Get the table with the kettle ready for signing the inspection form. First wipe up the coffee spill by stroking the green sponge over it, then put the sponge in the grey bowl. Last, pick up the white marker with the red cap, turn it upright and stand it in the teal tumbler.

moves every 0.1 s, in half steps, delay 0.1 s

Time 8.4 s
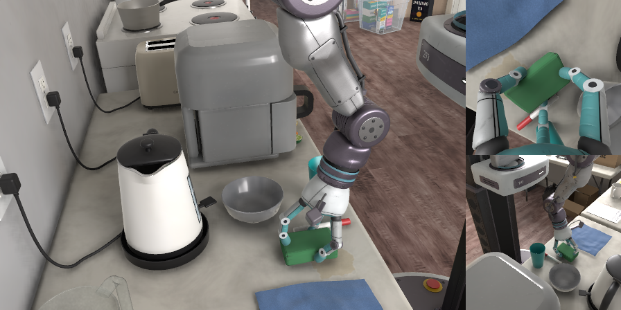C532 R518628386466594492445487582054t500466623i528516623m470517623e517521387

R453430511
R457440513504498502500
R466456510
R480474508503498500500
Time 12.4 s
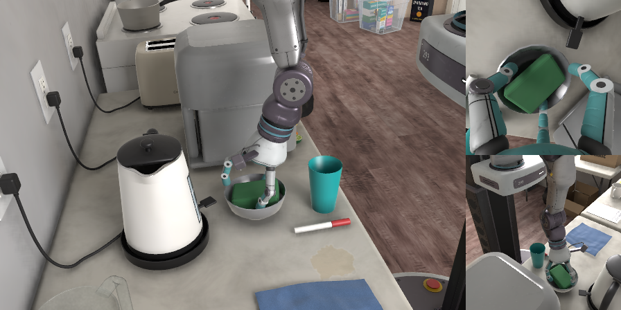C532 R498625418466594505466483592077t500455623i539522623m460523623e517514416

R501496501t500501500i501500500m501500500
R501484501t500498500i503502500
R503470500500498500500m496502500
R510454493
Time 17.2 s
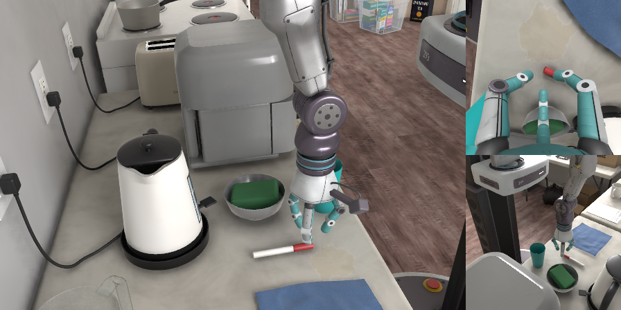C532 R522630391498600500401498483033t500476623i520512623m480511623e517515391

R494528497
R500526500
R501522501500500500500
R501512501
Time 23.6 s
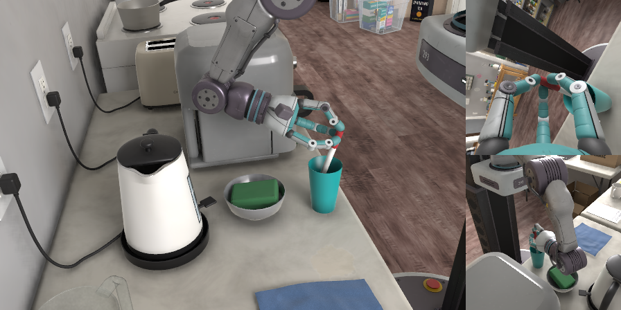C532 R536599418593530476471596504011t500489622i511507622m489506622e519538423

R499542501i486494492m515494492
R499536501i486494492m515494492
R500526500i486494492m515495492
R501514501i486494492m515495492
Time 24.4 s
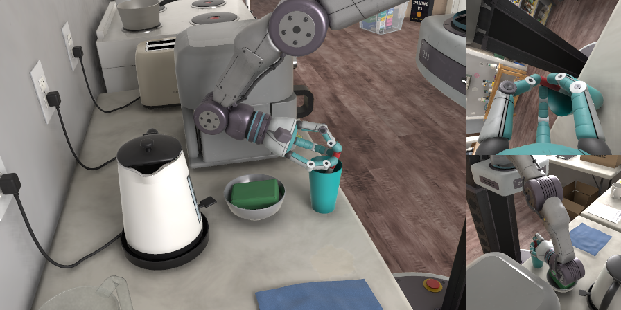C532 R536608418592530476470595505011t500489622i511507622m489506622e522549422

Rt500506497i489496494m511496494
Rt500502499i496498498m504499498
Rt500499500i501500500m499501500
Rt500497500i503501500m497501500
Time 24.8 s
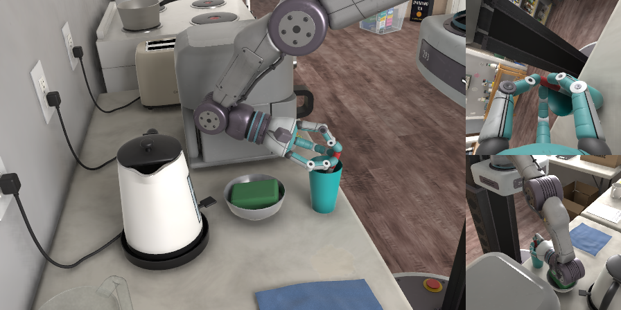C532 R536608418592530476470595505014t500488622i512507622m488507623e521549422

Rt500495500i504502500m496502500
Rt500482501i515509500m485509500
Ri513508501m487508501
hold
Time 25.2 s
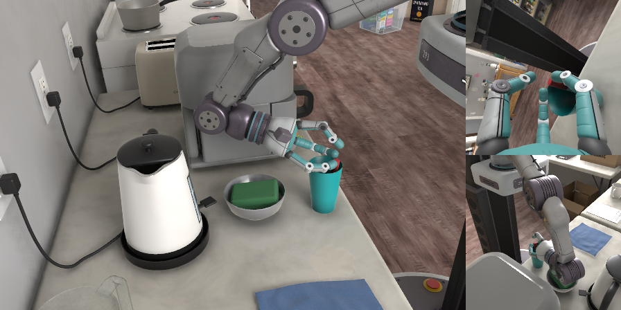C532 R536608418592530476470595505034t500476623i521512623m480512623e521549422

hold
hold
R501496501
R501480501
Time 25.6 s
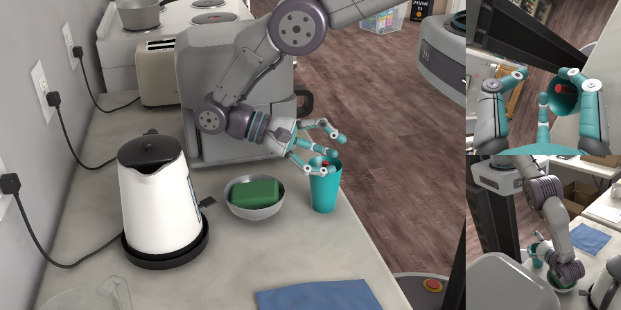C532 R536607418592530476470595505048t500469623i527516623m473515623e521549422

R500462500
R497442497501498504500
R493430493503496509500
R489420488504492516500
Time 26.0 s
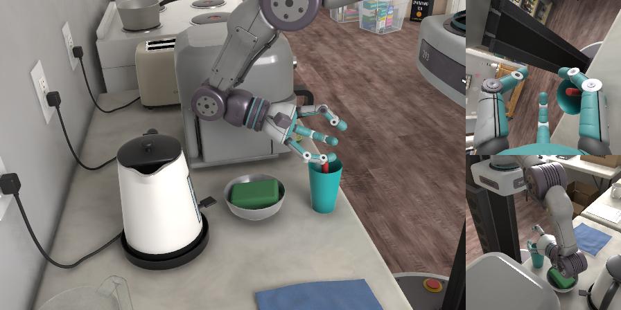C532 R535597417592533478467594505049t500469623i527516623m473515623e518534422

R485420484504490521500
R485432484504490521500
R488452487504492516500
R493472496503496509500
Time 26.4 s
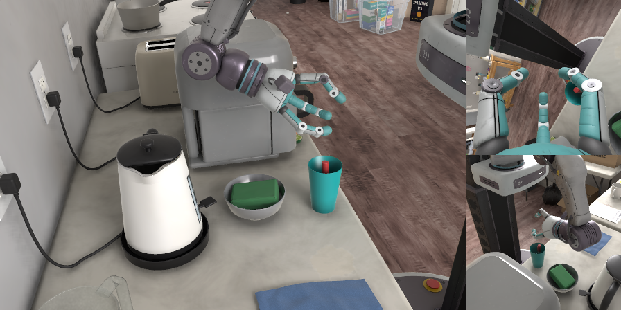C532 R532584414588546485454589505049t500469623i527516623m473515623e517513417

R497488500
hold
hold
hold
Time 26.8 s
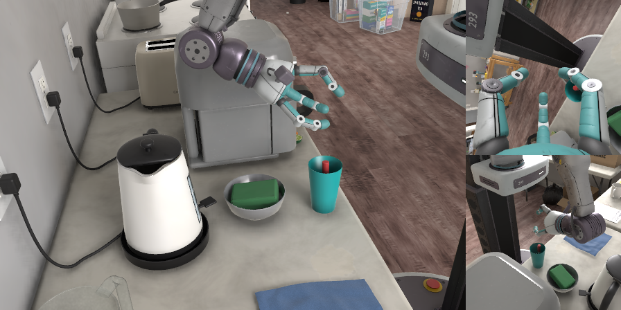C532 R531582414587547486453588505049t500469623i527516623m473515623e517511417

hold
hold
hold
hold
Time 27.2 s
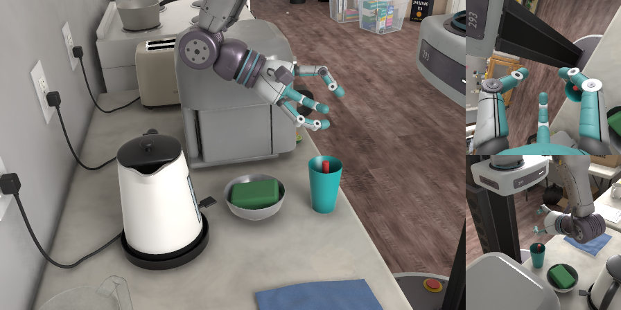C532 R531582414587547486453588505049t500469623i527516623m473515623e517511417

hold
hold
hold
hold
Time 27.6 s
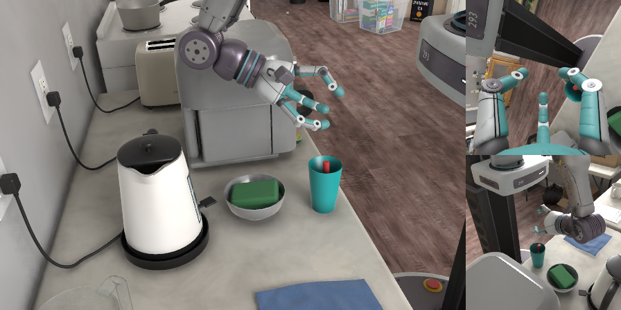C532 R531582414587547486453588505049t500469623i527516623m473515623e517511417

hold
hold
hold
hold
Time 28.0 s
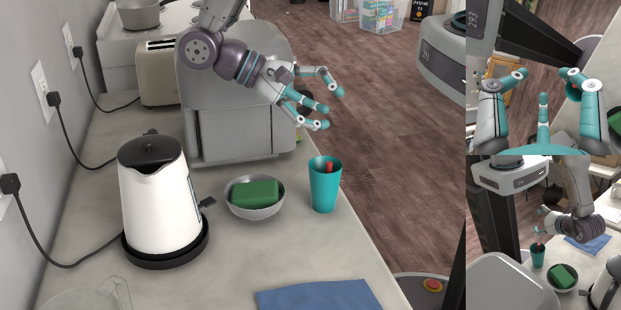C532 R531582414587547486453588505049t500469623i527516623m473515623e517511417

hold
hold
hold
hold
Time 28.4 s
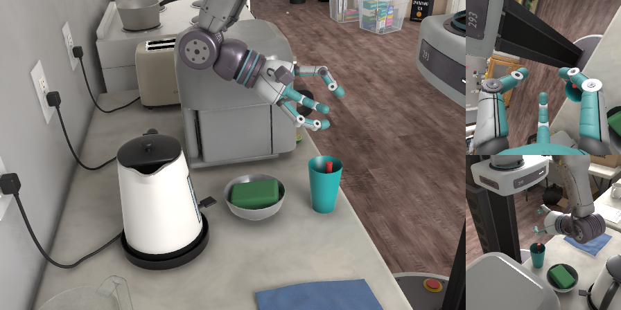C532 R531582414587547486453588505049t500469623i527516623m473515623e517511417

hold
hold
hold
hold
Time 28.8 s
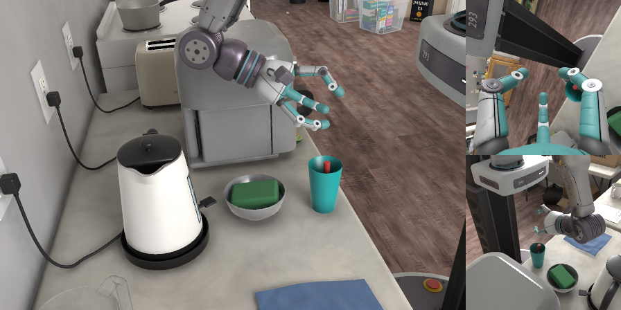C532 R531582414587547486453588505049t500469623i527516623m473515623e517511417

hold
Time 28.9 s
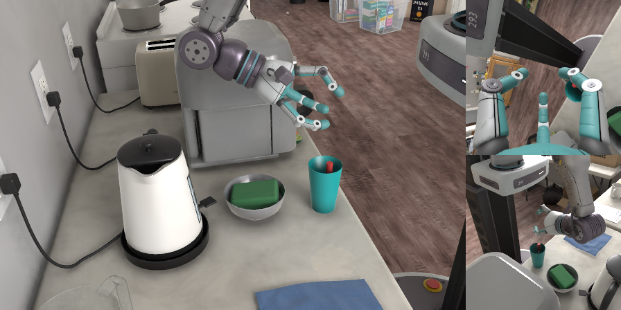C532 R531582414587547486453588505049t500469623i527516623m473515623e517511417

hold
hold
hold
hold
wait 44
done
